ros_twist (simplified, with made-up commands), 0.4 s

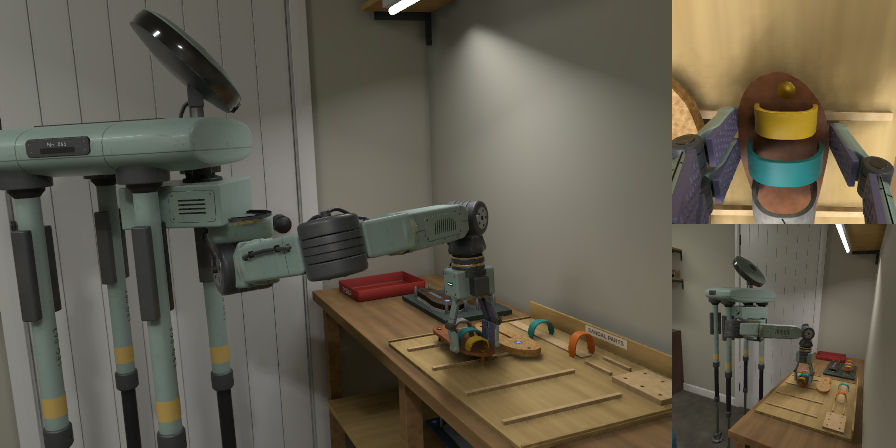R 683 13 852, 3 -4 -100, -89 -45 -1, 69. Base. Camera 590 -1091 1259, -15 98 -15, 99 14 -6

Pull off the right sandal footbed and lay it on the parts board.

twist: {linear: {x: 0.000, y: 0.000, z: -0.036}, angular: {x: 0.00, y: 0.00, z: 0.00}}
gripper: {position: 0.050}
cmd_vel: {linear: {x: 0.000, y: 0.000}, angular: {z: 0.000}}
